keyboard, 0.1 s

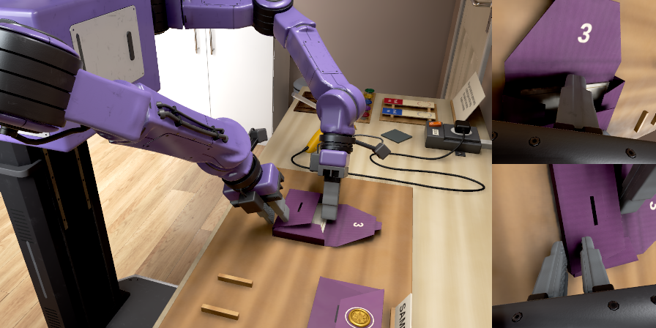R 50 504 688, 46 85 28, 88 -38 -29, 20. L 154 519 708, -12 88 -46, -29 -47 -83, 0. Base. Camera 551, -1 50 87, 100 2 0

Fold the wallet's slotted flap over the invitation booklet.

R> f4 x1 L> r5 w1
